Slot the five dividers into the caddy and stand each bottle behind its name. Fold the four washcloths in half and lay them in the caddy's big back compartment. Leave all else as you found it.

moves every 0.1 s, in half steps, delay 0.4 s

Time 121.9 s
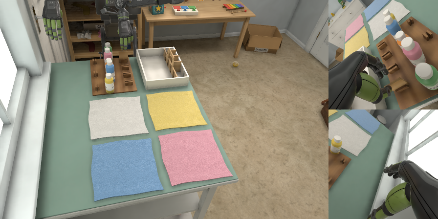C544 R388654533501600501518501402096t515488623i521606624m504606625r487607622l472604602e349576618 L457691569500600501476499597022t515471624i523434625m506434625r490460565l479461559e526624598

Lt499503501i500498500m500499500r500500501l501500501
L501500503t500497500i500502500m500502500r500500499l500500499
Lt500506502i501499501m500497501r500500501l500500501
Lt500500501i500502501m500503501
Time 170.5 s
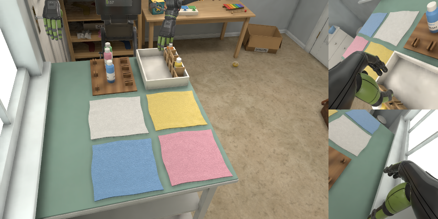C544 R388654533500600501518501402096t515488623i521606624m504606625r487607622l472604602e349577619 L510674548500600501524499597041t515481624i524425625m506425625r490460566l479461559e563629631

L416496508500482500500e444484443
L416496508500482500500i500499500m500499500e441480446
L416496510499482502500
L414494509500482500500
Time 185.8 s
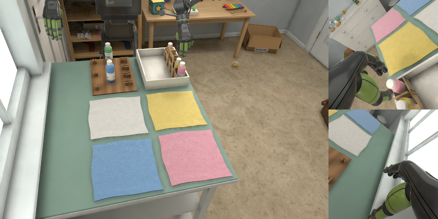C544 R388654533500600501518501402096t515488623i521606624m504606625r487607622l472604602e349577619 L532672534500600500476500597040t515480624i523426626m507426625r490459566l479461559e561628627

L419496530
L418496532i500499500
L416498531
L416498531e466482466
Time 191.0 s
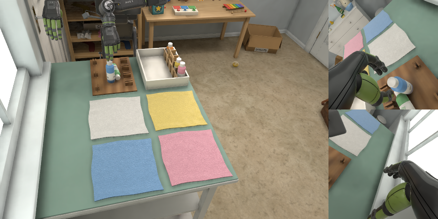C544 R388654533501600501518501402096t515488623i521606624m504606625r487607622l472604602e349576619 L446678523500600501476499597043t515482624i523425626m507424625r490459566l479461559e504625591

L501508503t500499500i500501500
L501516503
L501522503
L503524503m500501500
L503522503
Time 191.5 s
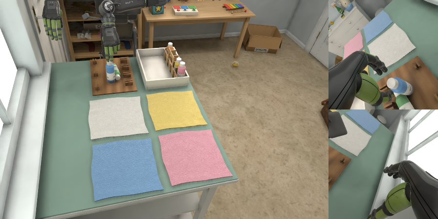C544 R388654533501600501518501402096t515488623i521606624m504606625r487607622l472604602e349576619 L446678523500600501476499597042t515482624i523425626m507424625r490459566l479461559e504626591

L501518503
L501512503
L501504503
L501500503
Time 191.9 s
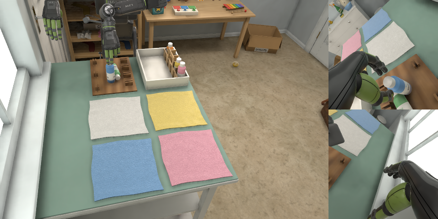C544 R388654533501600501518501402096t515488623i521606624m504606625r487607622l472604602e349576619 L446683523500600501476499597041t515481624i523426626m507425625r490459566l479461559e504629591

Lt500494500i500507500m500506500
Lt500488500i500513500m500512500
Lt500488500i500513500m500512500
Lt500494500i500507500m500505500
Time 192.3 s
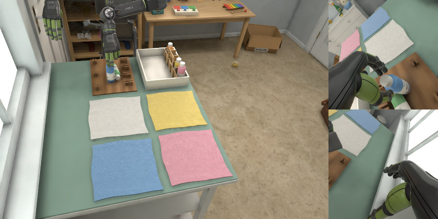C544 R388654533501600501518501402096t515488623i521606624m504606625r487607622l472604602e349576619 L446686523500600501476499597040t515481624i523426626m507426625r490459566l479461559e504630591

Lt500499499i500503499
Lt501491497i499506497m499503498r500500499l500500499
Lt502483495i499509497m499507497r500500497l501500497
Lt502478493i498511496m499509496
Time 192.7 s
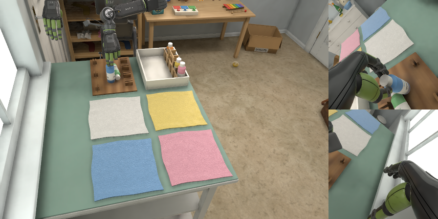C544 R388654533501600501518501402096t515488623i521606624m504606625r487607622l472604602e349576619 L446686523500600501476499597022t515473625i524435626m507436625r490459566l479461559e504630591

Lr500500497
Lt502479493i498513496r500500497l501500497
hold
Lr500500497
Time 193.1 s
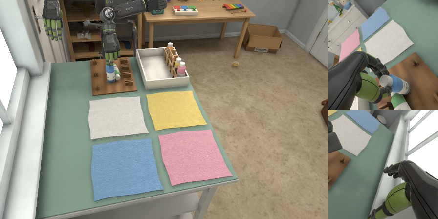C544 R388654533501600501518501402096t515488623i521606624m504606625r487607622l472604602e349576619 L446686523500600501476499597020t515472624i524437625m506437625r490459564l479461558e504630591

Lr500500497l500500498
hold
hold
L501494503r499499498l500499499
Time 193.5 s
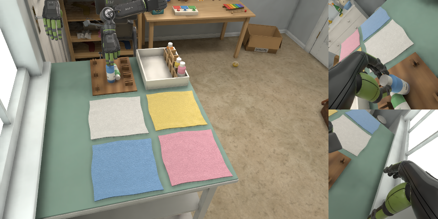C544 R388654533501600501518501402096t515488623i521606624m504606625r487607622l472604602e349576619 L445686523500600501476499597019t515471624i524436626m506437624r490460561l480461555e504630591

L501490503
L501486503
L501482503r500499499l500499499
L501474503
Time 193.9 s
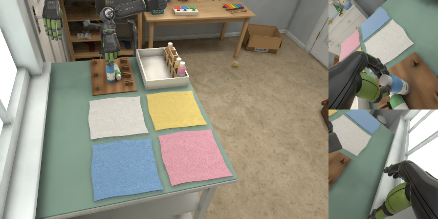C544 R388654533501600501518501402096t515488623i521606624m504606625r487607622l472604602e349576619 L445686523500600501476499597019t515471624i524437626m506437624r491460558l479461553e504630591

L501468503
L501460503r500498499l500499499e493478502
L501454503e494472504
L505450504
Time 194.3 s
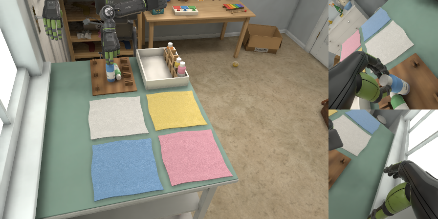C544 R388654533501600501518501402096t515488623i521606624m504606625r487607622l472604602e349576619 L445684523500600501476499597019t515471624i524437626m506437624r490459557l479460552e504629591

L509448505
L519448505
L527450508
L536454513
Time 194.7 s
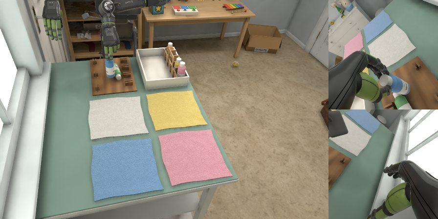C544 R388654533501600501518501402096t515488623i521606624m504606625r487607622l472604602e349576619 L445676523500600501476499597019t515471624i524437626m506437624r490457556l478459551e503625591

L541460521
L550468533
L556474544e562480523
L561482554e569484527
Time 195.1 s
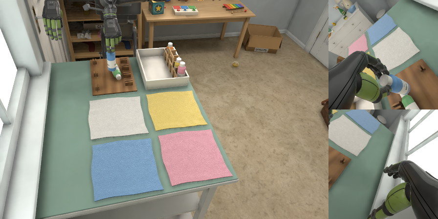C544 R388654533501600501518501402096t515488623i521606624m504606625r487607622l472604602e349576619 L450665524500600500476499597019t515471624i524437626m506437624r490457556l478458550e508619594

L562486559e571488532
L563488561
L563488561
L563488561
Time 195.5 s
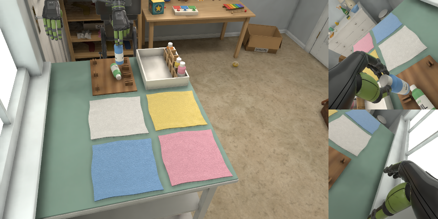C544 R388654533501600501518501402096t515488623i521606624m504606625r487607622l472604602e349576619 L460659531500600500476500597019t515471624i524437626m506437624r490457556l478458550e522615598

L563488561
L565488562502500501500
L565488562e561502554
L563488559e557498559
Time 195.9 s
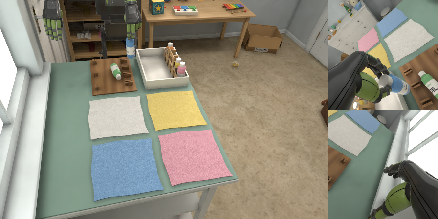C544 R388654533501600501518501402096t515488623i521606624m504606625r487607622l472604602e349576619 L472657542500600500476500597019t515471624i524437626m506437624r490457556l478458550e534614605

L562486559
L562488557
L562490551i498514495
L564494540
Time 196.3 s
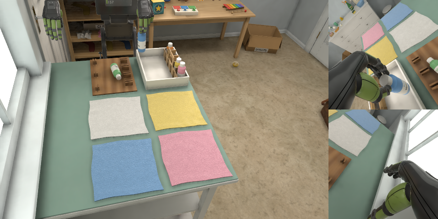C544 R388654533501600501518501402096t515488623i521606624m504606625r487607622l472604602e349576618 L488654557500600500476500597019t515471624i524437626m506437624r490457556l478458550e551614619

L566496530
L566496522
L566498518
L564498517
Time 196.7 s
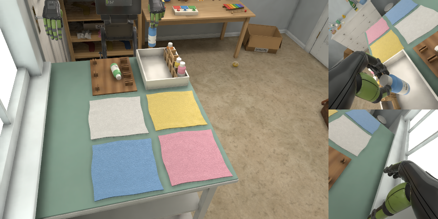C544 R388654533501600501518501402096t515488623i521606624m504606625r487607622l472604602e349576618 L500653567500600500476500597019t515471624i524437626m506437624r490457556l478458550e560617630

L562498516
L557498514
L548500513
L534504511
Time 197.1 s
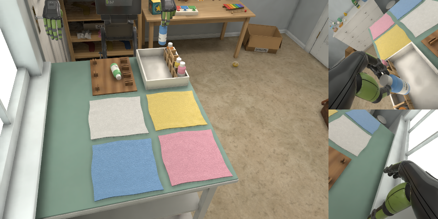C544 R388654533500600501518501402096t515488623i521606624m504606625r487607622l472604602e349576618 L514652572500600500476500597018t514471624i525437625m506438624r490457556l478458550e567622642

L521504506t504480493i497514495
L509502503
L501500503
L497500501
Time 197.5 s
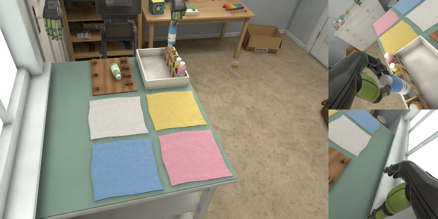C544 R388654533500600501518501402096t515488623i521606624m504606625r487607622l472604602e349576618 L527653575500600500476500597018t514471624i525437625m506438624r490457556l478458550e571626652

Lm501507498
hold
hold
hold
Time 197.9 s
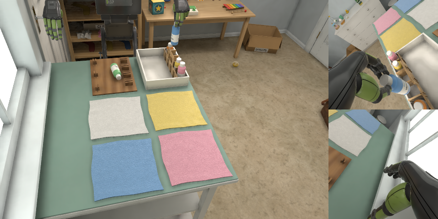C544 R388654533500600501518501402096t515488623i521606624m504606625r487607622l472604602e349576618 L530654575500600500476500597018t515471624i524437625m506438624r490457556l478458550e572628655

hold
L497496503e499494502
Le497490501
L497496503
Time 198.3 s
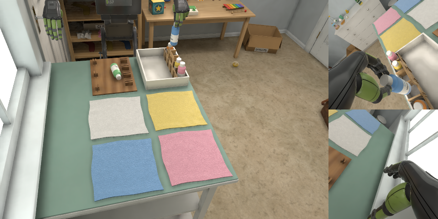C544 R388654533500600501518501402096t515488623i521606624m504606625r487607622l472604602e349576618 L530654575500600500476500597019t516471624i524437625m507438625r490457556l478458550e572628655

hold
hold
L497500501
L497504501
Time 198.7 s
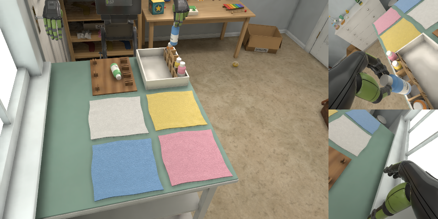C544 R388654533500600501518501402096t515488623i521606624m504606625r487607622l472604602e349576618 L529654575500600500476500597019t516471624i524437625m507438625r490457556l478458550e572627655

L497508501
L499510502
L499516502
L499522502
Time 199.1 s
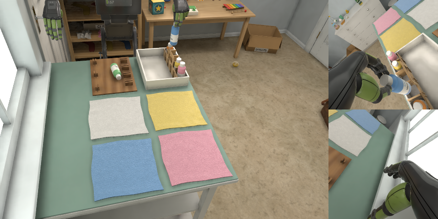C544 R388654533500600501518501402096t515488623i521606624m504606625r487607622l472604602e349577618 L529654575500600500476500597019t516471624i524437625m507438625r490457556l478458550e572627655

L497530501
L497536501
L499538504
L499538504
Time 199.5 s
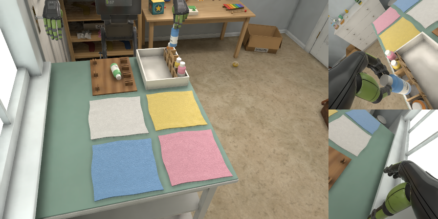C544 R388654533500600501518501402096t515488623i521606624m504606625r487607622l472604602e349577618 L529657575500600500476500597019t516471624i524437625m507438625r490457556l478458550e572628655

L499536502
L499536502
L499538502
L499538502
